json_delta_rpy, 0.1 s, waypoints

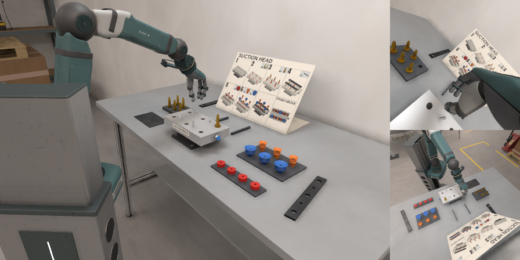R 453 -342 143, -1 0 -100, 74 -67 0, 23, tips 15 28 124, 24 66 125, 7 66 125. Base. Camera -639 -385 511, 90 4 -43, 4 -100 -1

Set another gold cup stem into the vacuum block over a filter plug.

{"arm": {"position": {"x": 29.1, "y": 18.2, "z": -5.0}, "rotation": {"roll": 0.2, "pitch": -0.4, "yaw": 3.1}, "grip": 0.25, "thumb": {"thumb_x": 0.0, "thumb_y": -0.5, "thumb_z": 0.0}, "index": {"index_x": 0.0, "index_y": -0.1, "index_z": 0.0}, "middle": {"middle_x": 0.0, "middle_y": 0.1, "middle_z": 0.0}}, "base": {"forward": 0.8, "left": 0.0, "turn_left": -0.1}}
